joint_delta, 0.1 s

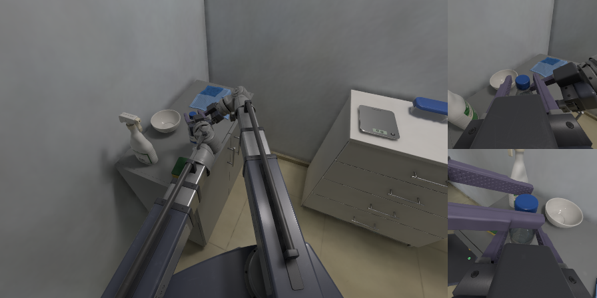R joints 16 96 96 56 -94 -93, 657 -140 142, 16 81 -56, 98 -19 0, 56. L joints -39 42 47 -67 -42 72, 658 -140 213, 97 0 -26, 0 -100 0, 46. Torso joints 586. Camera 32 -30 733, 60 -24 -77, -37 -93 0

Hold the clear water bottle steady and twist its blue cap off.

R500500500500501500495 L550488488624648351500
